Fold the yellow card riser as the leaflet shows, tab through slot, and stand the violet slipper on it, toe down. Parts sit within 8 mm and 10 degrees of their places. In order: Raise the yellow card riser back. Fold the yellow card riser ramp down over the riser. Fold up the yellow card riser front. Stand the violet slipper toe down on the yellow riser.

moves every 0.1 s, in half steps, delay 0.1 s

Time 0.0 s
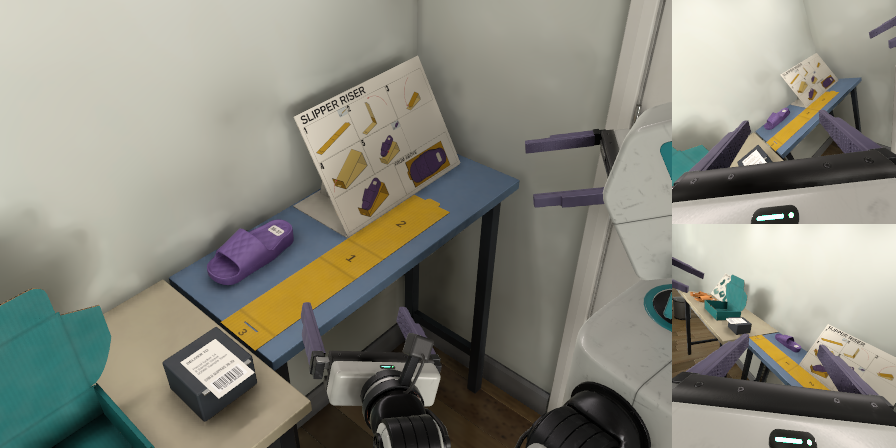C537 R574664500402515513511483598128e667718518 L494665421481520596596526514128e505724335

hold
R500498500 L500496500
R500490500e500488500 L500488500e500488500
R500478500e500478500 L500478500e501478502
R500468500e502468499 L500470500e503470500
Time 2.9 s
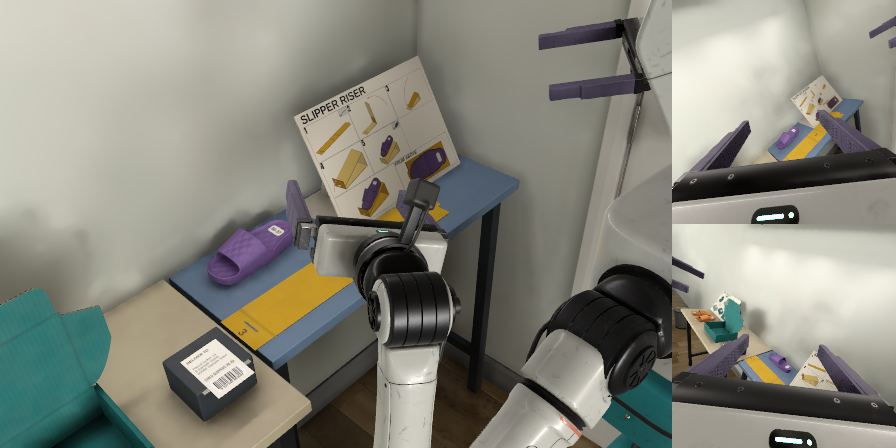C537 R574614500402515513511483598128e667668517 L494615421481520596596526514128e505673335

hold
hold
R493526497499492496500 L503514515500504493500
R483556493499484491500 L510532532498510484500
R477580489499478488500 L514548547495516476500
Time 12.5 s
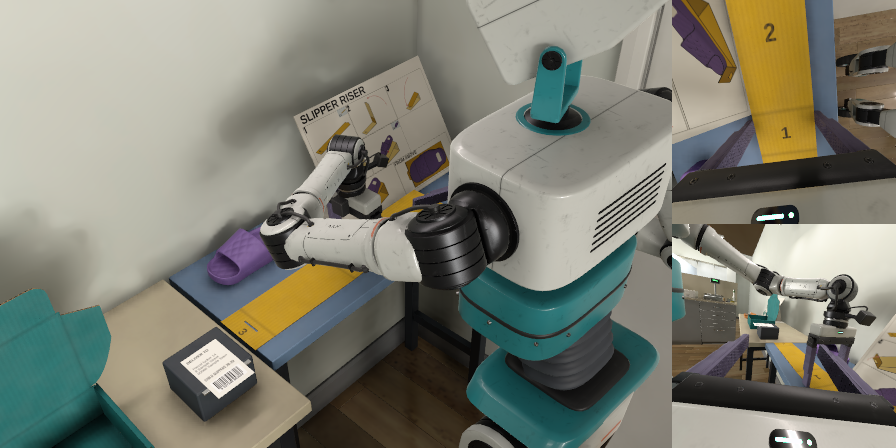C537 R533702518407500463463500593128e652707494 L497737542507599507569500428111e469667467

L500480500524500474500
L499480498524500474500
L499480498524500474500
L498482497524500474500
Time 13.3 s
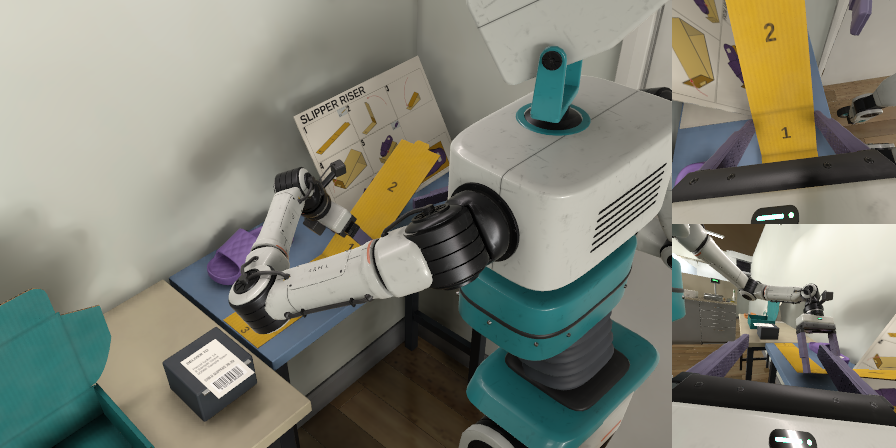C537 R533702518407500463463500593128e652707494 L496728540543580541569500428111e459675439

L493486492524500474500
L493486492524500474500
L490488492524500474500
R498500504 L490490492524500474500
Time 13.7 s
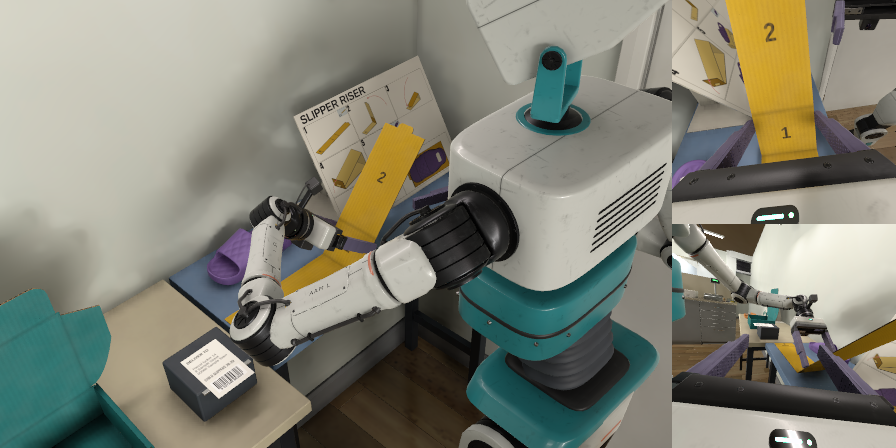C537 R533702518407500463463500593128e652707494 L494725539558561554569500427111e460680428

R485498518500496500500 L492492491524500474500
R471494536498490501500 L492494491525498476500
R458488554498484501500 L490496492522498478500
R450482565499482503500 L491498494516500483500
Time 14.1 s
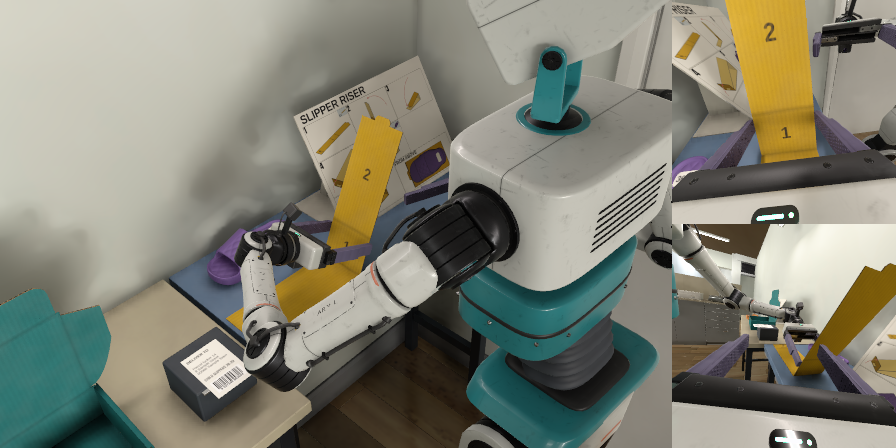C537 R528701524409499458458500591128e648709501 L492723536567538564569500428111e465687422

R448476569499480503500 L496500498509500492500
R450472568498480501500
R453468568498480501500
R453466566499478503500
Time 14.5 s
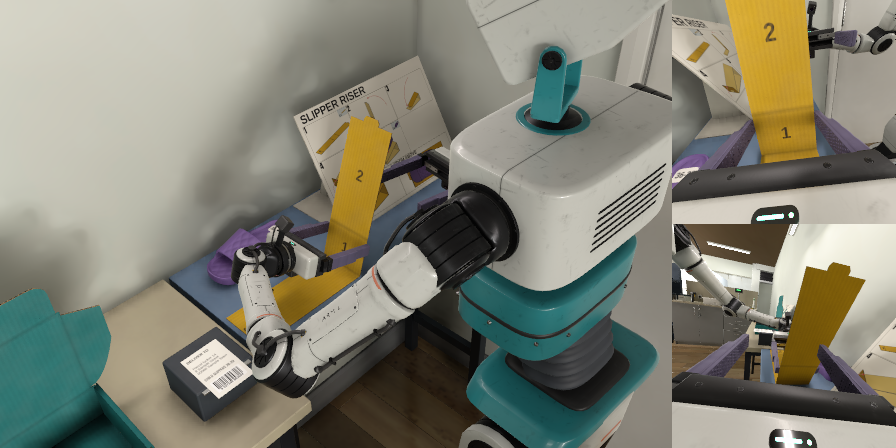C537 R517695539418497443443501582128e630710525 L491723536569531566569500428111e467690421

R451474558499478503500
R449486543500482500500
R454510514500490500500
R467528487
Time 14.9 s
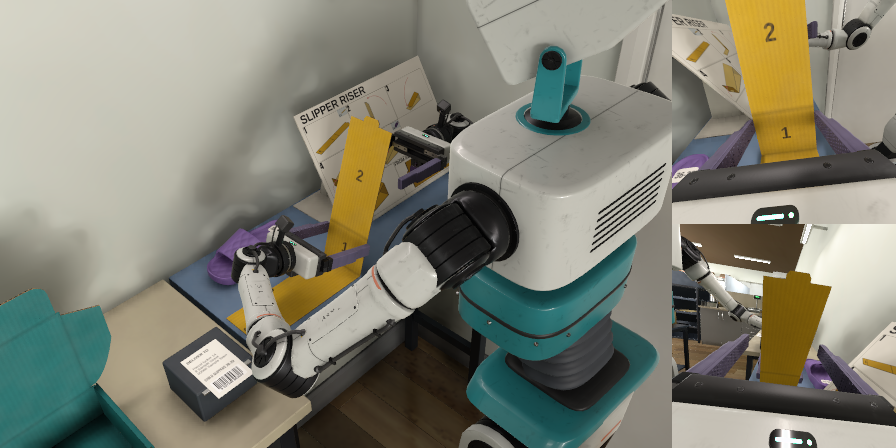C537 R506691550428494431431500572128e610701543 L491723536569531566569500428111e467690421

R482524485
R494508494
hold
hold
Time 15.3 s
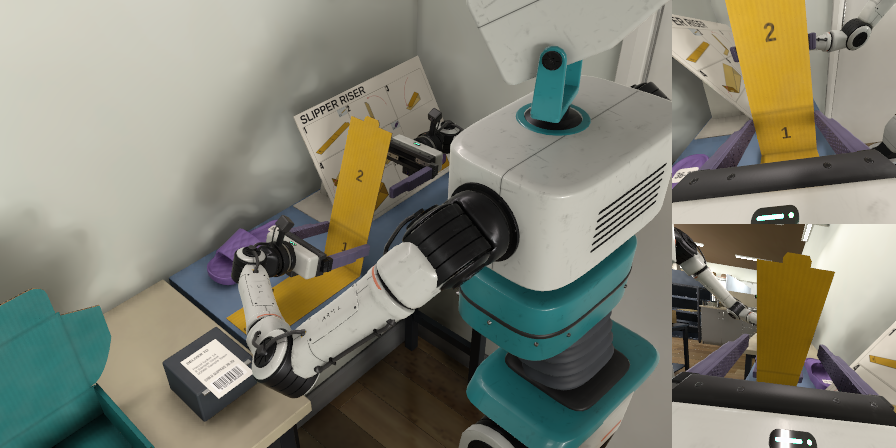C537 R503694547428494431431500572128e606701542 L491723536569531566569500428111e467690421

R493502492
R483500484
R476498479e483506487
R474498476
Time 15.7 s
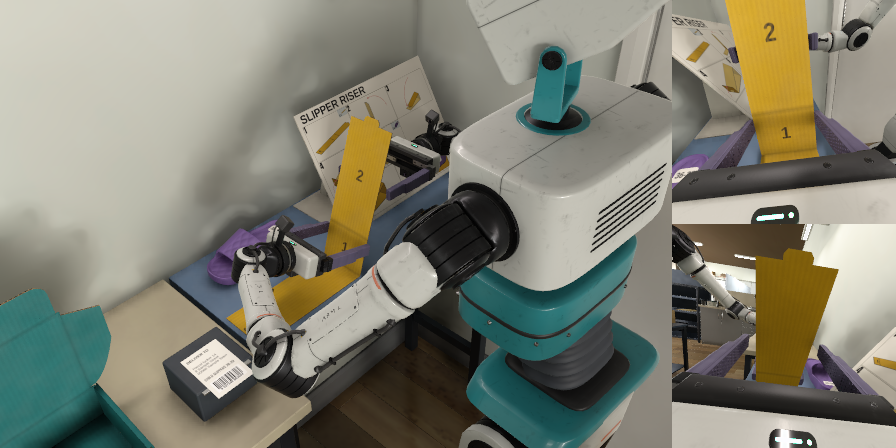C537 R500694545428495431431500572128e605701541 L491723536569531566569500428111e467690421

R477500477 L500500500
R481500481
R489500490
hold
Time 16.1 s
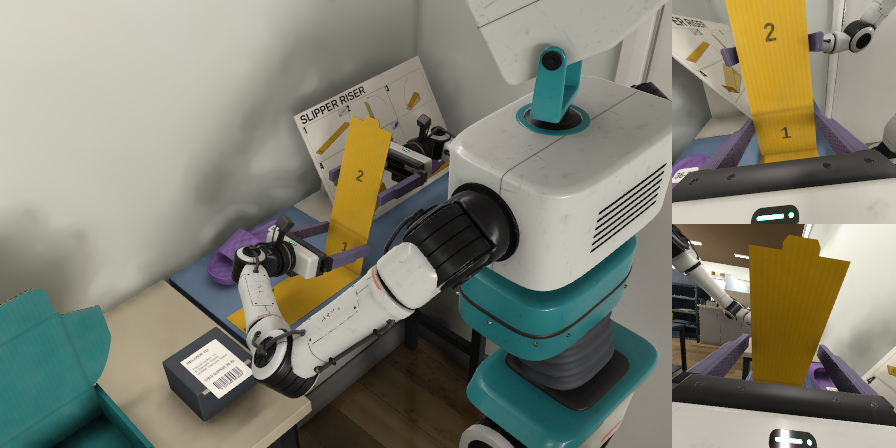C537 R496694540428495431431500572128e602702539 L491723536569531566569500428111e467690421

hold
R500500500502500499472
hold
R500500500500500500500
hold
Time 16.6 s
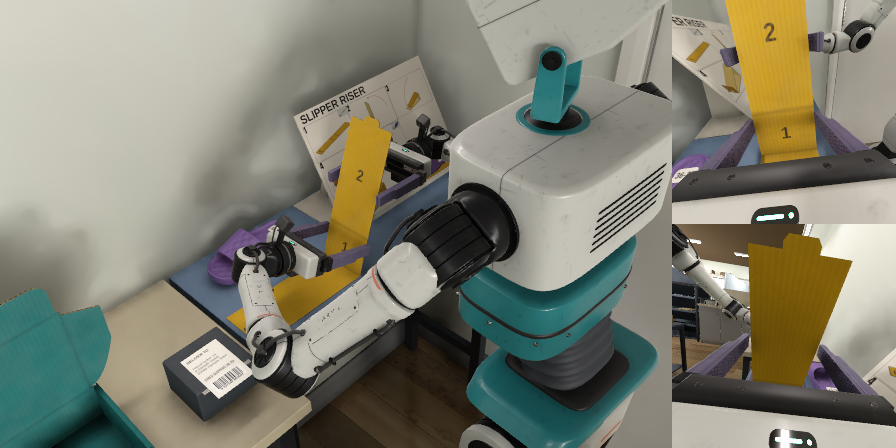C537 R496694540428495431431500572128e602702539 L491723536569531566569500428111e467690421

hold
hold
hold
hold
R495498496506500494500
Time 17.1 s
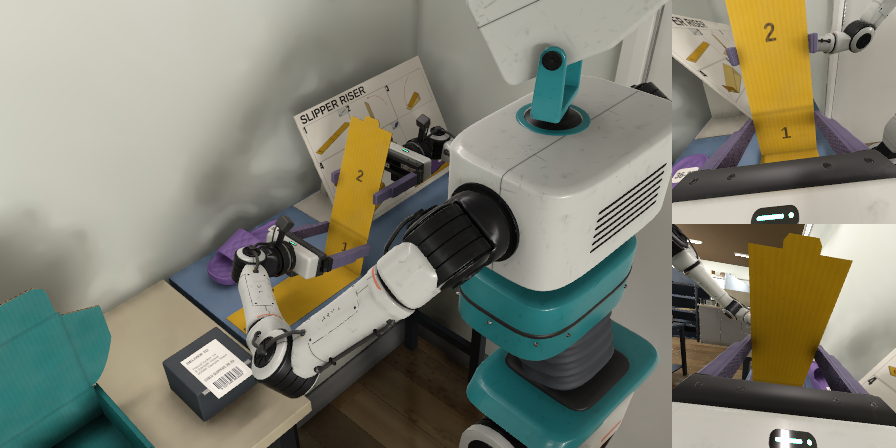C537 R496694540428495431431500572111e602702539 L491723536569531566569500428111e467690421

R487498489512500486500
R482498485520500479500
R480498482523500477500
R479500480525500476500
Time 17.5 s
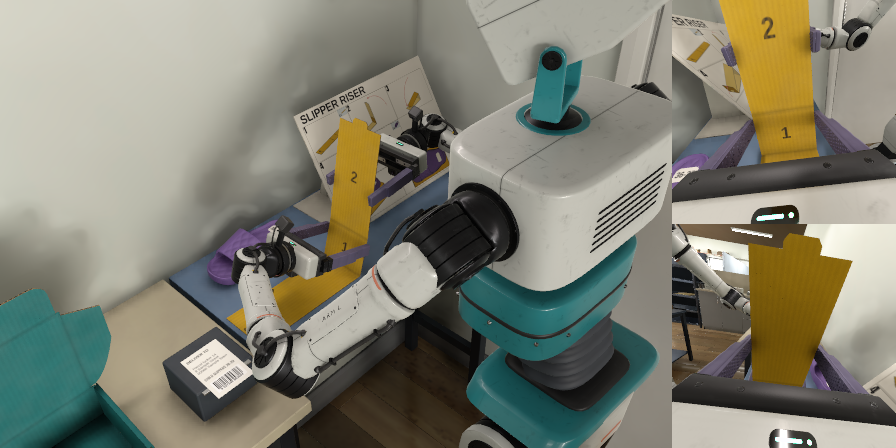C537 R493694537428513431431500572111e602700542 L491723536568531566569500428111e467690421

R479502480525500476500
R479506480525500476500
R479508480524500474500
R479510480524500474500e464470517
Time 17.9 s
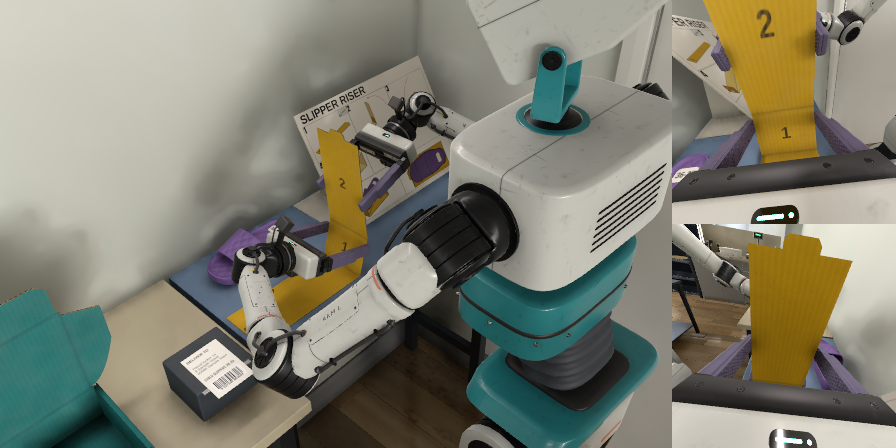C537 R488695533434539436431500572111e599694548 L491723536568531566569500428111e467690420

R481512481525500476500
R481514481525500476500
R480516482525500476500
R481518484524500474500 L500500500
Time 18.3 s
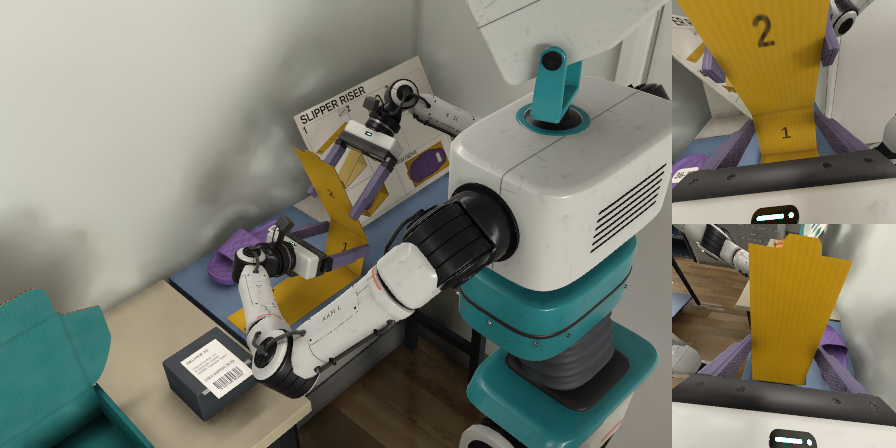C537 R483697528444563447431500572111e590686552 L491723536569531566569500428111e467690421

R483518484523500477500
R487516487519500481500
R489514490514500485500 L500500500500500500515
R494508494509500492500
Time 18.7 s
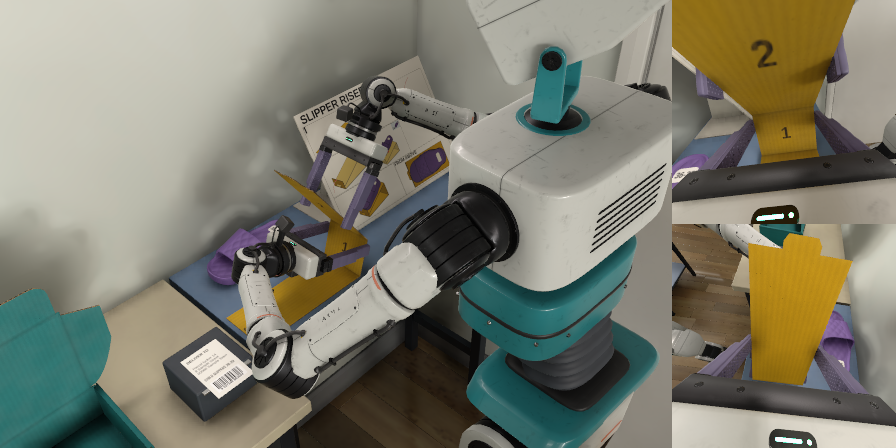C537 R480701525457580459431500573111e579678553 L491723536569531566569500428111e467690421

hold
hold
hold
hold
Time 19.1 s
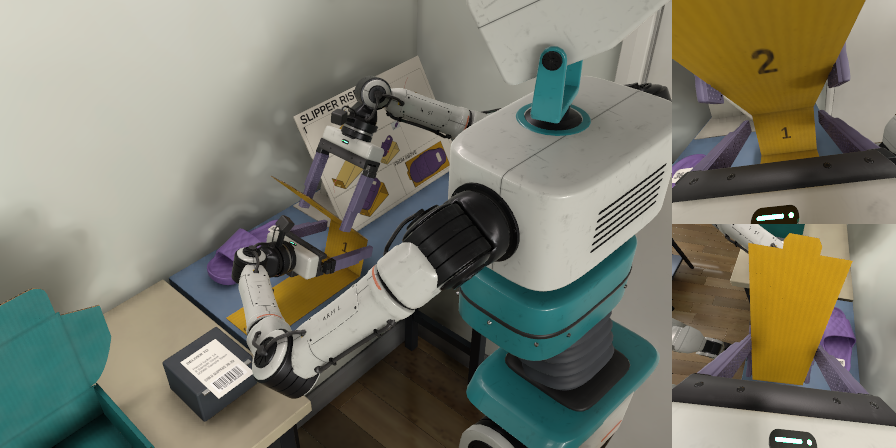C537 R480701525458582461431500573111e577676552 L491723536569531566569500428126e467690421

L496500498
L482500483496500505500
L462502464490500511500
L445504447487502513500
L433506435483502515500
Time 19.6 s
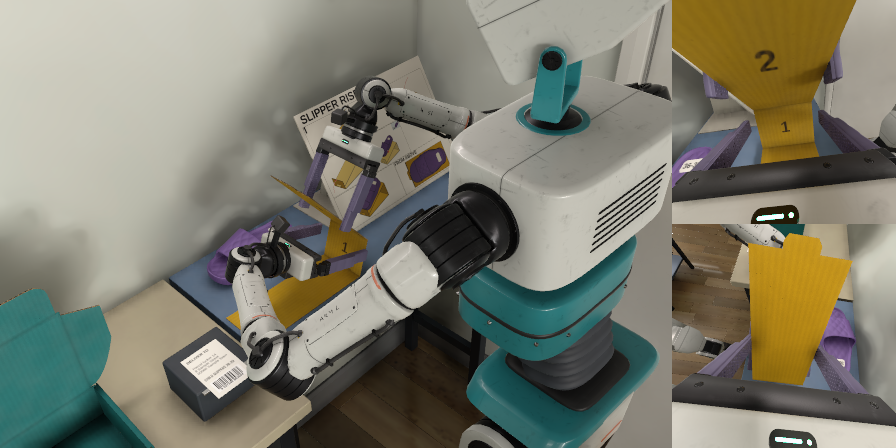C537 R480701525458582461431500573111e577676552 L487723532567536565570500428126e465688417

L428508431483500518500
L427510430484500519500
L427514430483500518500
L426516432483500518500
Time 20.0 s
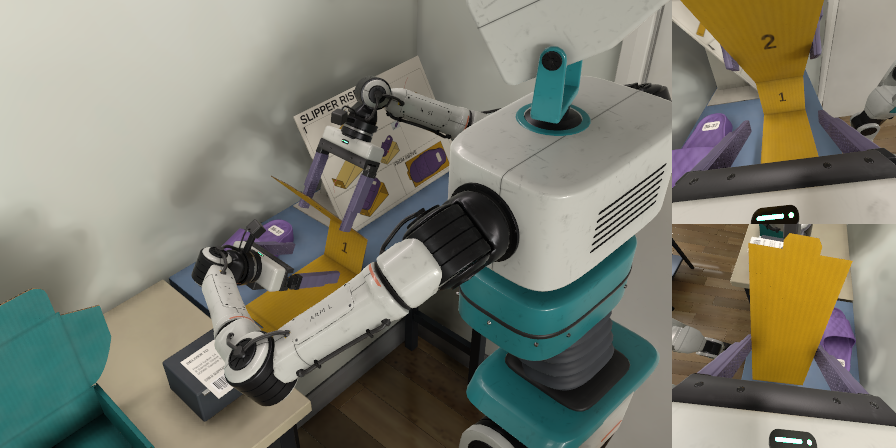C537 R480701525458582461431500573111e577676552 L471725517561552559569500428126e460679409

L426518432483500518500
L425518431483500518500
L425518431483500518500
L429516433483502518500
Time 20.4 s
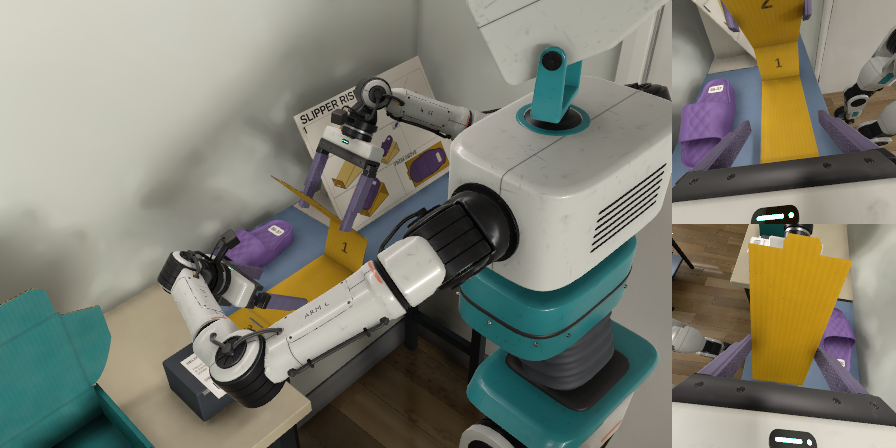C537 R480701525458582461431500573111e577676552 L455728501553567551569500428126e457671403

L440516443485502514500
L453512456488500512500
L474506476
hold
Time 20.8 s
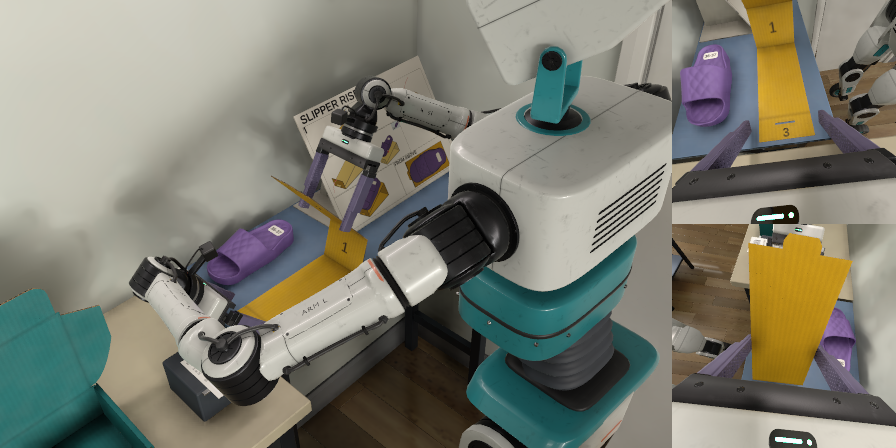C537 R480701525458582461431500573111e577676552 L441732488546578543569500428126e456667400

hold
hold
hold
L500514500
L500526500
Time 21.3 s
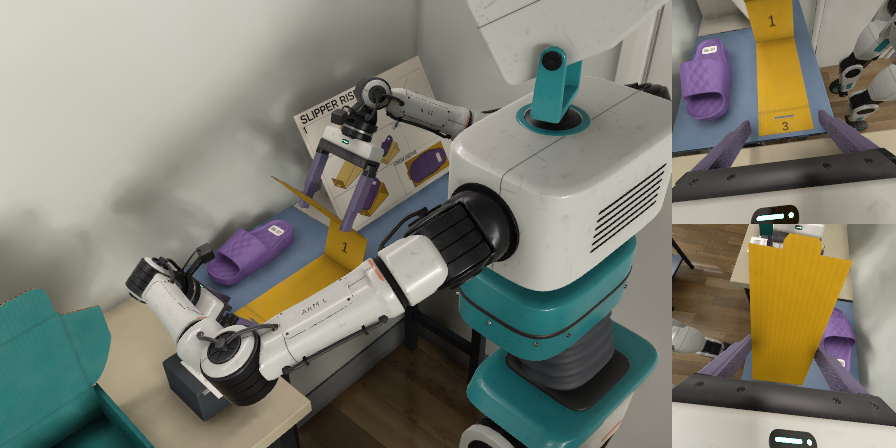C537 R480701525458582461431500573111e577676552 L440732487545579543569500428126e456667400

L500528500498500501500
L497520499
L500510500
hold
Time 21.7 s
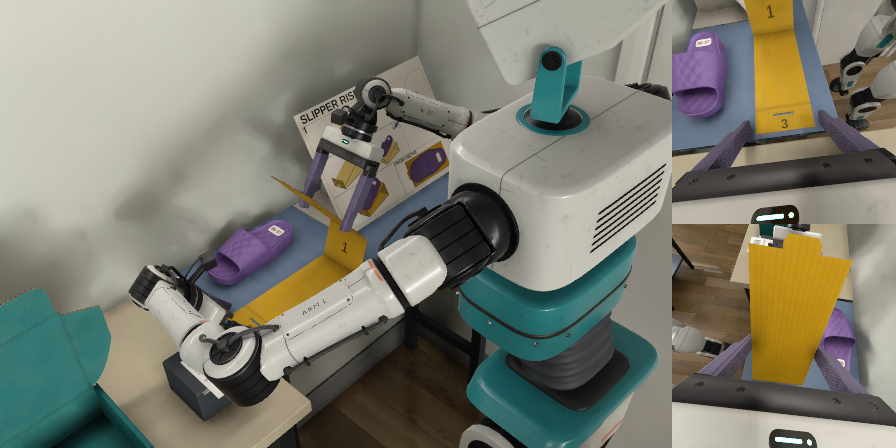C537 R480701525458582461431500573111e577676552 L440737487545579542569500428126e456669401

L500502500500500500474
hold
hold
hold
hold
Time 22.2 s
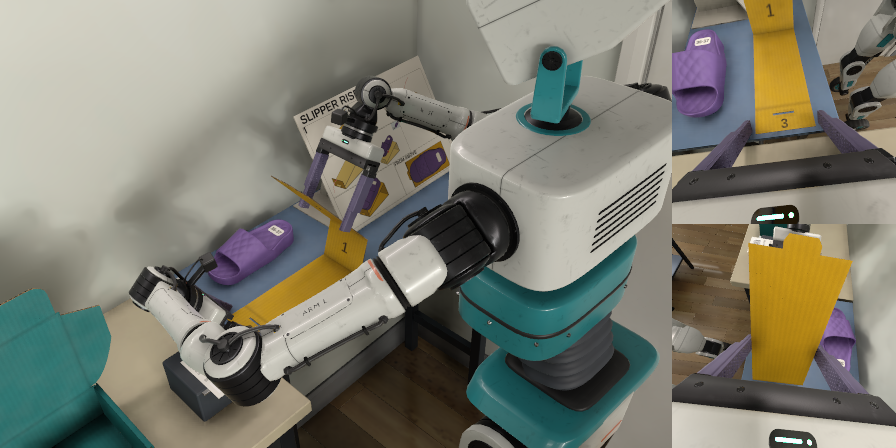C537 R480701525458582461431500573111e577676552 L440737487545579542569500428112e456669401

hold
hold
hold
R488508488497498502508
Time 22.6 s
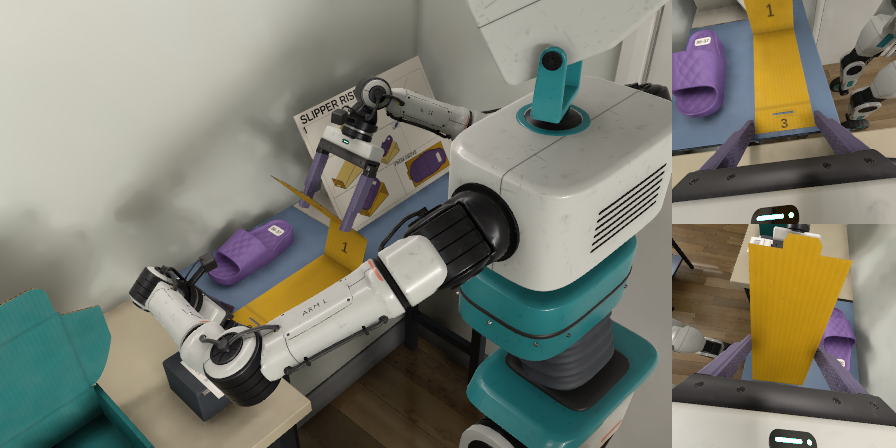C537 R480701525458582461431500573111e577676552 L440737487545579542569500428111e456669401

R476516479493498504500
R468530470491498508500
R466540467488498512508
R466544467487500513508
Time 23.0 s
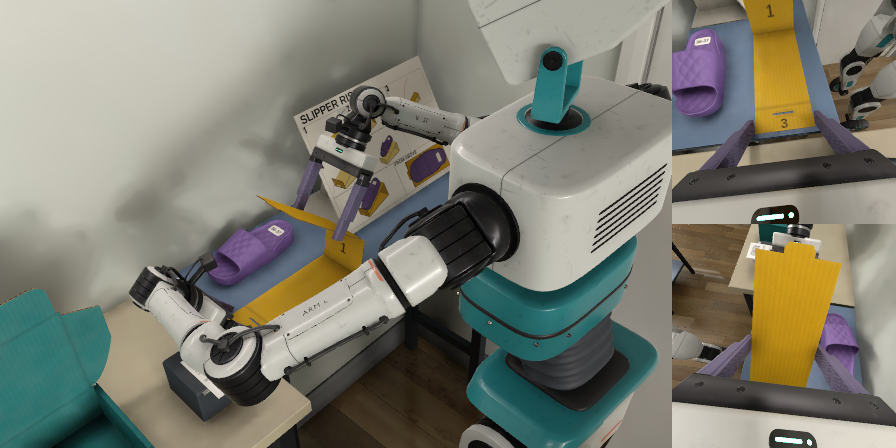C537 R475705520456579457430500572112e575677550 L440737487545579542569500428111e456669402

R466544471491502512500e499536468
R472548477493502511500
R478552483495500510508
R488556491
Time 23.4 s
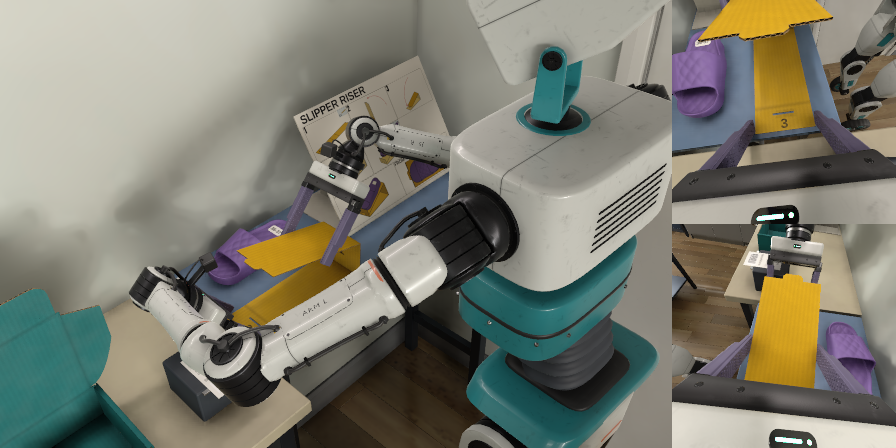C537 R468715514451572451431502572112e574684543 L440737487544579542569500428111e456669401

R495558496
R501550502
R505538504
R504522502
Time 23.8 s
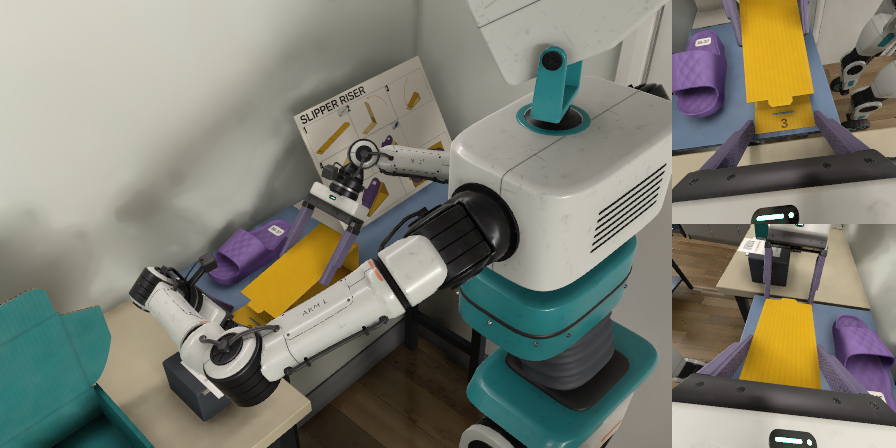C537 R468726513449571451431501572112e576688540 L440737487544579542569500428111e456669401

hold
hold
hold
R499502498500498500490 L501498502499500503500
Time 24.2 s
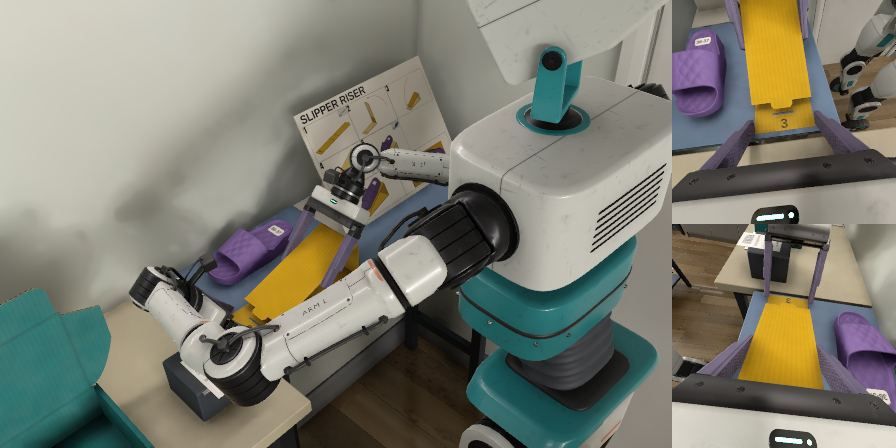C537 R468728514449571451431501572112e576689540 L440737487545579542569500428111e456669401

R499504498502498499500 L502492503498500504500
L503486505496500505500
L503482505494500506500
L505484504495500508500
